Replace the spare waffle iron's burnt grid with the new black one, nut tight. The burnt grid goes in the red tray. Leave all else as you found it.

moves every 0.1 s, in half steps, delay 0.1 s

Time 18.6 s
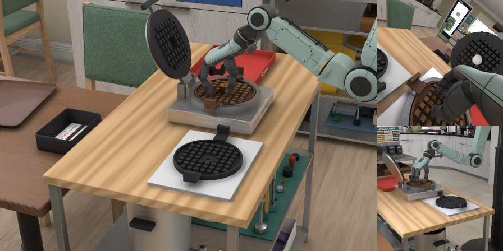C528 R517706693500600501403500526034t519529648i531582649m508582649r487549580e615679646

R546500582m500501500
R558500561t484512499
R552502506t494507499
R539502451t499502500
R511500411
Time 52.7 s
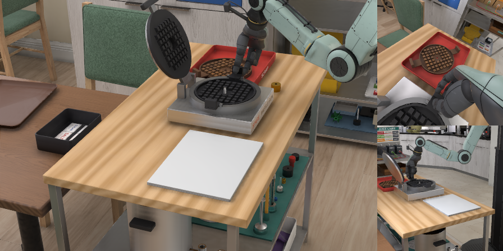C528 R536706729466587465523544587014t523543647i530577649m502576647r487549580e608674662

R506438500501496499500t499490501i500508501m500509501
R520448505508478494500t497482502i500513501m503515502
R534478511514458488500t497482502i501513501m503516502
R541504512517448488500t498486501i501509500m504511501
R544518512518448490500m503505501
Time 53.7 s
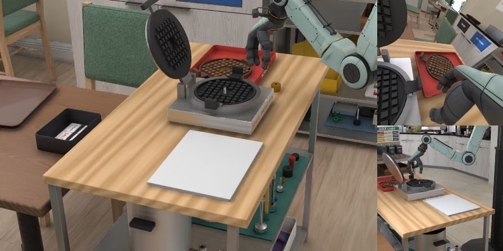C528 R556704734499598482455516588054t520520648i531592650m508594650r487549580e620678656

R548528507520450502500
R544528509520454502500m500499500
R537526508518460504500
R527530504511472503500
R517530502507484501500
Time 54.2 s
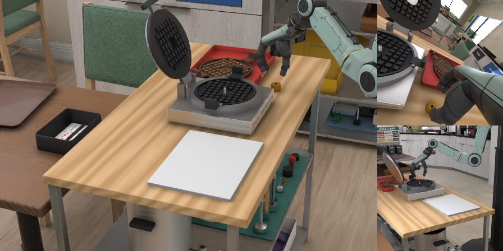C528 R567711737501600498425502566053t520520648i531592650m508592650r487549580e628681649

R509520503504492501500
R503506500
hold
hold
hold
R500514500t499503500i500497500m500497500
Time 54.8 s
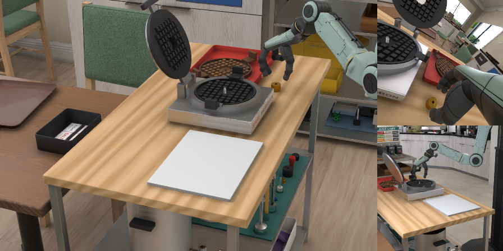C528 R568714737500600501422500562053t520520648i531592650m508592650r487549580e630681647

R500526500t499506500i500493500m500493500
R500534500t500509500i500490500m500490500
R501534501t500511500i500489500m500489500
R501528501t500510500i500489500m500490500
R501520501t500508500i500495500m500495500
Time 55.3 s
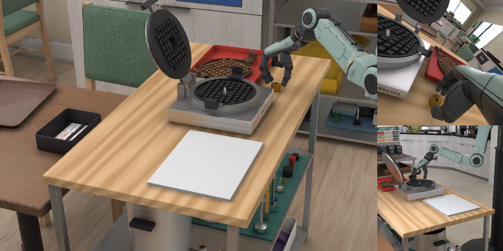C528 R569722737500600500422500562030t520531648i531580650m508580650r487549580e631681646

R500512500500500500500t500498500i500499500m500499500
R500508500t501513496i499493497m500494497r500500498
Rt503527490i498486495m499487494r500500496
R500502500500498500500t504536486i497482494m499483493
Rt504537485i497482494m499483493r500500496
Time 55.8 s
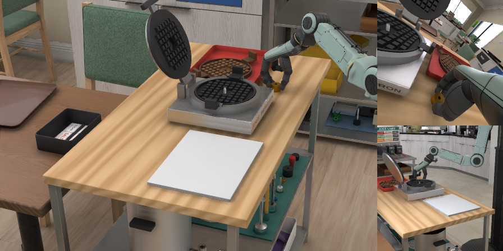C528 R569724737500600500422500562022t520535648i531576649m508576649r487549577e631681645

Rt504538484i497480493m499482492r500500497
R500502500500502500500t504536486m499483493r500500497
Rt504533487i497482494m499484493r500501497
Rt503530489i498484495m500486494r500501497
Rt503527490i498485495m500487495r500501497
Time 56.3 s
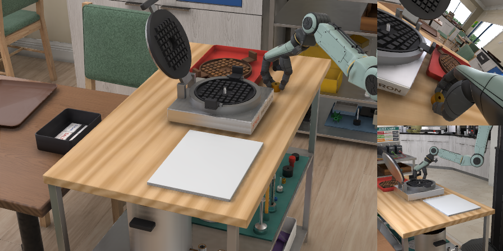C528 R569724737500600500422500562021t519535648i531576649m507575649r487549572e631681645

R500496500t503524492i498487496m500489496r500501497
R500468500t502523493i498488496m499490496
R499434501t502521494i498488497r500501498
R499400501i498489497m500490496r500501499
R496382496499496499500t502520494
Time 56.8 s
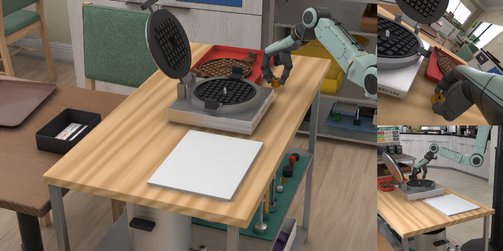C528 R569717737500600500422500562022t519535648i531576650m507576649r486551568e630681647

R477390481499482499500
R455416463497464500500
R438454449497450500500
R431484442500444500500
R426496438500440500500
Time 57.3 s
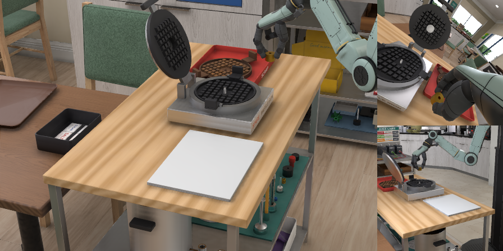C528 R560693730501600500409500542022t519535648i531576650m508576649r486551568e624679656

R425498437497438500500
R426498438497440500500
R426500438499440501500
R425500437499440501500
R426500438499440501500
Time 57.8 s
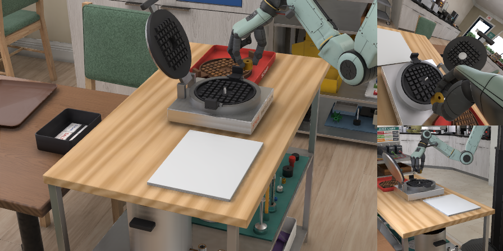C528 R540693713501600501401501486022t519535648i531576650m508576649r486551568e615676662

R432504443497446503500
R442512450497454503500
R464528468499470501500
R486538486499486501500
R496526496
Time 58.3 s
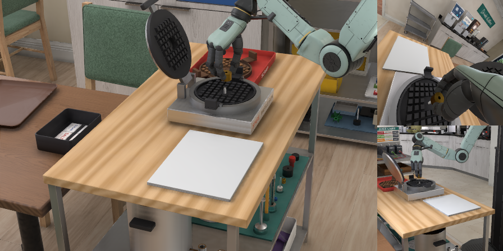C528 R524697700501600501417501444022t519535648i531576650m508576649r486551568e603671665

hold
hold
hold
hold
R503502500
R501504501
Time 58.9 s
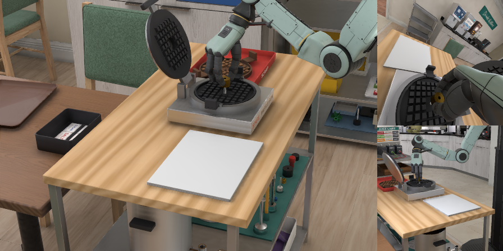C528 R523700699500600500418500443022t519535648i531576650m508576649r486551568e603671664

R501506501
R500506500
R500510500t503520494m500491497
R500512500
R501514499
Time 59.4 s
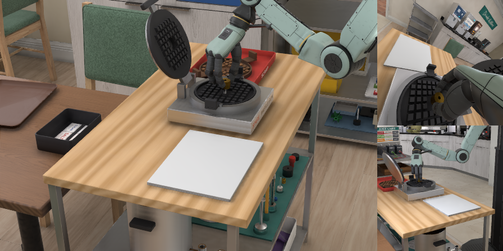C528 R524702699500600500418500443022t519535648i531576650m508576649r486551568e604672664

R501516499
R500514500
R501508501500502500500
R503502500500518500500
R501502499501536499500t503519494
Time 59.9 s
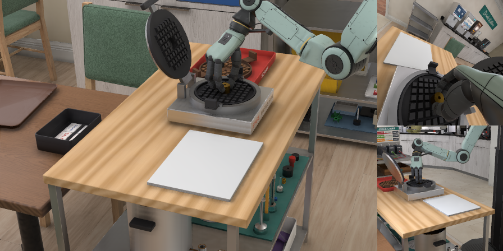C528 R523706699500600500418500443022t519535648i531576650m509576650r486551568e605672663

R501502499501558499500
R503502500500574500500t503520494
R503502500500576500500
R501502499501576499500
R503502500503574500500
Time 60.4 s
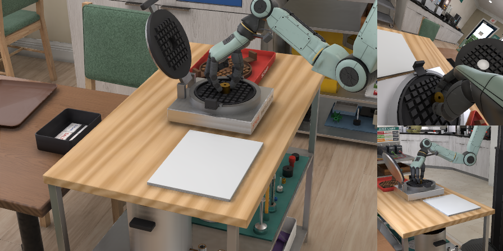C528 R523706699500600499400500495022t519535648i531576650m509576650r486551568e614678653

R503502500501568501500
R500502500500552500500
R500502500501526499500
hold
hold
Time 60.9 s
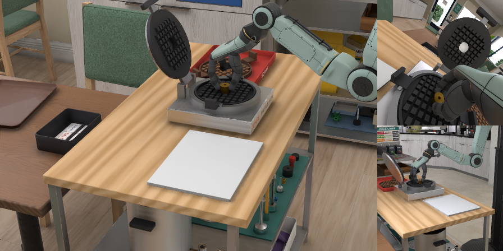C528 R523706699500600500411500545022t520535648i531576650m509576650r486551568e618680645

Rt503517495i498490497m499492497
Rt501506499i499496499m500497499
R501502499t500499500i500501500m501500500
R500502497m500501500
R497502494i500501500m500501500
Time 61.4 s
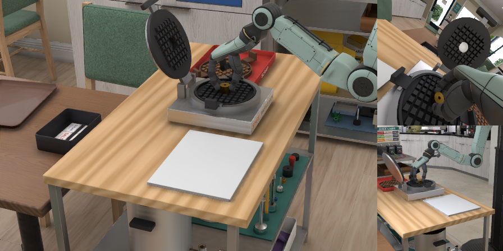C528 R523706699500600500411500545026t519533648i531578650m509577650r486551568e619680645

R494502489t500499500i500501500m500501500
R484500468t500498500i500503500m500502500
R480498448t500496500i500504500m500504500
R510498460m500503499
R545498491t500499500i500502500r500499503
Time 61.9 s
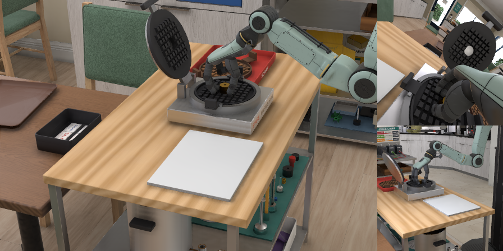C528 R521706692501600500411500545032t519530648i531581650m509581650r486551568e619680643

R557500538m500501500r500498507
R553502581
R529504597m496482497
R505506590500506497500m497479495
R470502543i496487498m499495499
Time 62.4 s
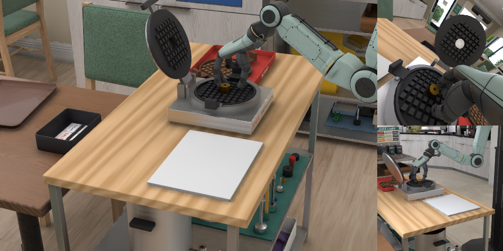C528 R529706705500600500410500544036t519530648i532587651m509583650r487549574e622681644

R438498490i499498499m500502500r500499502
R429498441m500504501r500499504
R446498415
R480498409t510503501i500501501r500500503
R505498419t518515501r500500501
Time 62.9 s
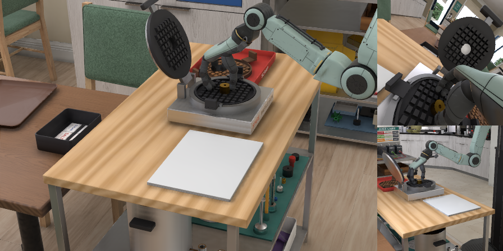C528 R518706697501600500411501545045t511519649i531582649m508583649r487548578e614679646

R539502462500500500500t506507500
R562500510t500501500
R566500558r500500501
R554500588
R532504605m495486498
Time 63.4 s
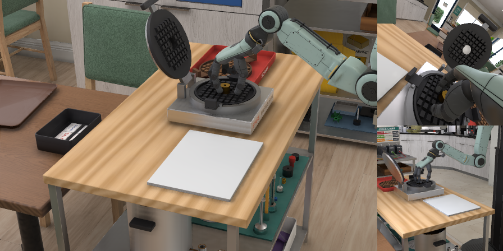C528 R528705697498600500410499543046t520529649i534591651m510599652r487548580e623681642

R506506592m497480496
R468502542i497488498m500496499
R438498490i500498499m500501500
R429500441
R444500414
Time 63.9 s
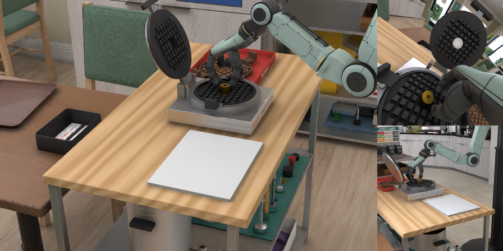C528 R520706704501600500411501545038t511526649i531582650m508582649r487548580e614679648

R478498407
R507498421t517515500
R540502464t505506499
R562502510t500501500
R566500558
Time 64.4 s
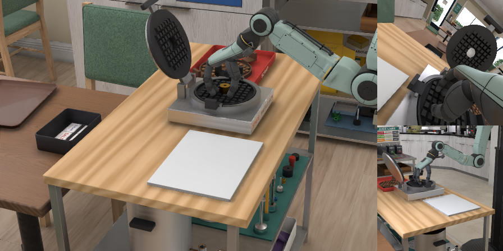C528 R524706690500600500411500545034t521530648i531583650m509584650r487548580e623681640

R554500588
R531504604m496486497
R506506592m497480496
R470502543i496488499m499496499
R438498490i499498500m500501500
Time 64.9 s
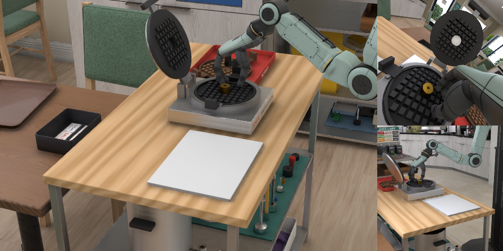C528 R529706709500600499411500545034t520529649i531583650m508580649r487548580e620680647

R431500439m501503501
R444500414
R478498407
R505498419t517515500
R539502462t505507499
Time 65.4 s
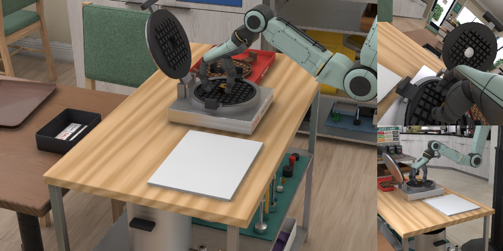C528 R518706690500600500411500545035t519528649i530582650m508583650r487548580e618680642

R562502510t500501500
R566500558
R554500588
R531504604m495486497
R506506592m497480495
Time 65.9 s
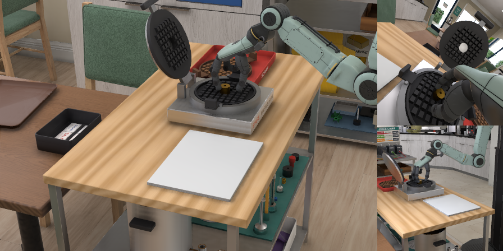C528 R529705700499600500410499543045t520529649i535596651m509590652r487548580e623681642

R470502543i497488499m499495499
R438498490i500498500m500501501
R431500439m500503501
R444500414i501502500
R478498407t509503500i500501500
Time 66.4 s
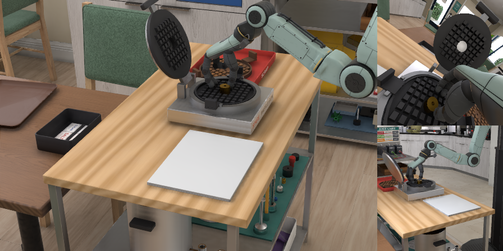C528 R518706699501600500411501545047t505517648i531582650m508583650r487548580e614679647

R505498419t518515500
R539502462t506507499
R562502510t500501500
R566500558
R554500588
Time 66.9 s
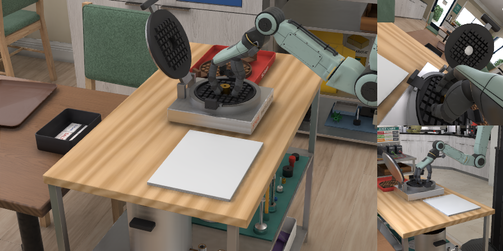C528 R526705692499600500410499543041t521530648i531583650m513596652r487548580e623681641

R532506603m496485497
R506506592m498481496
R468500542i497488498m499496499
R436498489i500498499m500501500
R431500439
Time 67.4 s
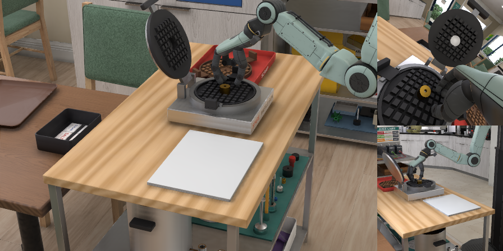C528 R526706709500600499411500545033t520529649i530582650m508581649r487548580e618679648

R446500415
R478498407i500501501
R505498419t517515501
R539502462t505507499
R562502510t500501500
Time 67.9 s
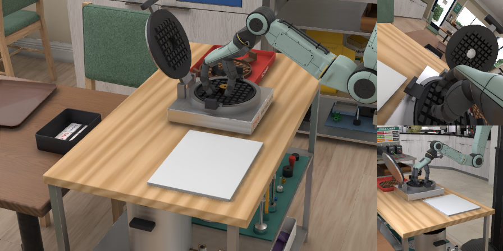C528 R519706689500600501411500545034t521530649i531583650m508583649r487548580e618680642

R566500558
R554500588m499499500
R532504605m495487498
R506506595i496492499m496480496
R470502546i496487498m499495499
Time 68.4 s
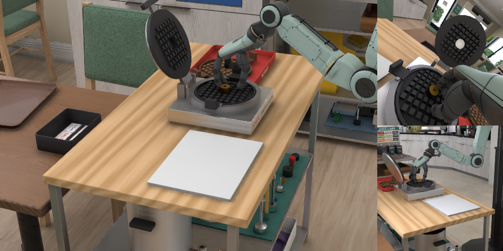C528 R529706705500600500410500544037t520529649i532587651m508584650r487548580e622681644

R440498493i499497499m500501500
R445498456i500501500
R472500448
R506500459
R522498468t513500501
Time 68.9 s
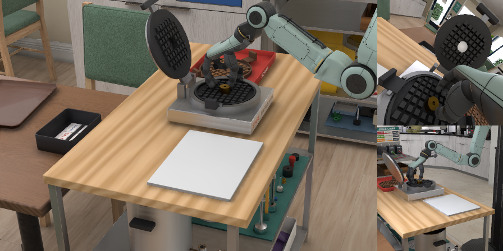C528 R521706702501600500411500545036t510528648i530583650m508583650r487548580e616679646

R517498480t514502501
Rt505502500
Rt499501500
R502502504t497500500
hold
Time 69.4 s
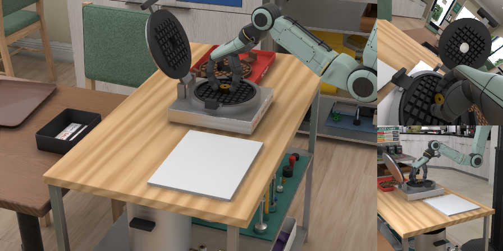C528 R523706699500600500411500545034t521530649i530583650m508583650r487548580e619680644

hold
R501498499
hold
hold
R501502501500502500500t500503500i500498500m500499500
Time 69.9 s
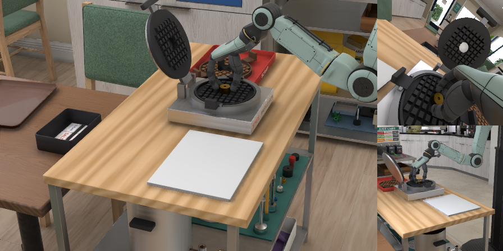C528 R524706699500600500411500545035t520529649i530583650m508583650r487548580e619680644

Rt500506500i500495500m500495500
R500502500500502500500i500495500m500492500
Rt500505500i500494500m500495500
R500500500500502500500t500501500i500498500m500501500
R501500499500506500500t501517495i499492497m500494497r500500498
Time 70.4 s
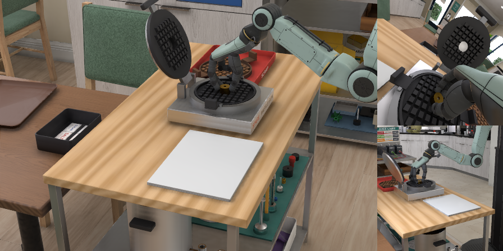C528 R524706699500600500412500547026t520533649i531579651m508579650r487548580e619680644

R501502499500516500500t503532488i498485495m499487494r500500496
R500500500500526500500t505539483i497480493m499482492
R500500500500538500500t506539483i497479493m499481492r500500496
R499500501500546500500t508539483i497478493m499480492r500500497
R500498503500550500500i497478492r500500497
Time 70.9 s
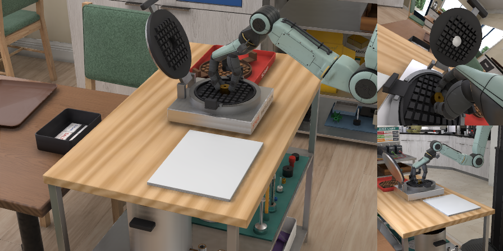C528 R524706699500600500425500567021t515538648i531578650m508578649r487548575e619680643

R500498503501550499500t512537484i497480493m500481492r500501497
R500500503501550499500t512534486i496482494m500484493r500501497
R502498504500548500500t513531488i496485495m500485494r500501497
R503498503499544499500t514529490i496487496m499486495r500501497
R503500503500542497500t515527491i496488496m500487495
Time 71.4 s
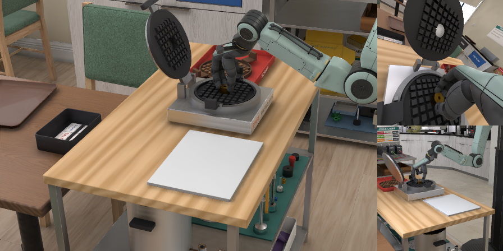C528 R523706699499600500466500594020t512537648i532576650m508578649r486550570e613679642

R503500503500542497500t516525491r500501498
R503498503499538499500t517524492i497489496m499488495r500502499
R503498503500522500500
R503498503501510499500t518525492
R501498501500498500500i496488496
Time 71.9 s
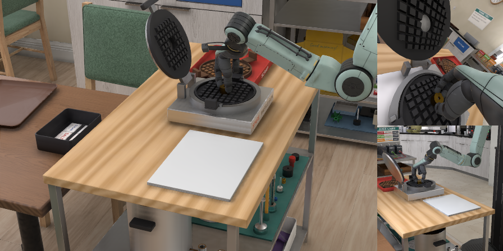C528 R523706699499600500489500599020t513537648i532576649m507577649r486552568e608678642

Rt519525491
hold
hold
hold
R500500500500500500500t516530489i497483495
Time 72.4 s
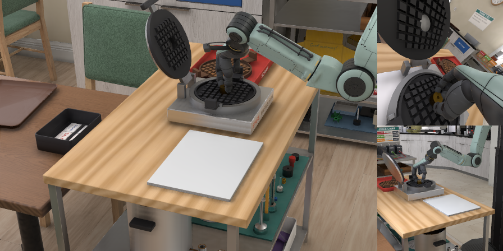C528 R524706699499600500487500599020t517537648i531578650m507574648r486552568e609678642

hold
R497500500t516529489
Ri496482494m500493497
Rt512522493i497486496m500494498
R494500500t504508498i499495499m500498499
R493498499t500499500i501500500m500501500
Ri500501500
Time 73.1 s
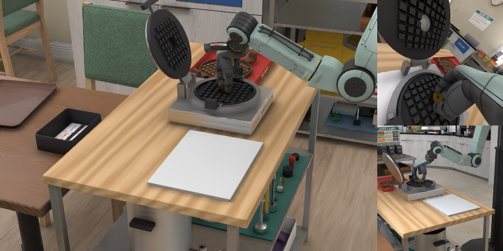C528 R524706699499600500487500599021t517536648i531579650m507574648r486552568e609678642

R494498500t501500500i500501500m500501500
Rt502500500i500501500
R496498499t502498500i500503500m500503500
Rt503493500i500506500m500508500r500498503
R499494499t503489500i499508500m501514501r500497507
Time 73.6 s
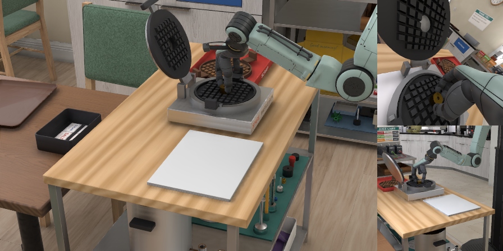C528 R524706699499600500488500599027t517533648i532581650m507577648r486552568e609678642

R500470500t502488500i499510500m501515501r500497508
R501442499501498501500t501490500i500510500m501512501r500499507
R503432497510488510500t500491500i500510499m500510500r500500505
R506436494519476518500t500490500i500510499m500510500r500500503
R510446493525468524500t500489500i500511500m500510500
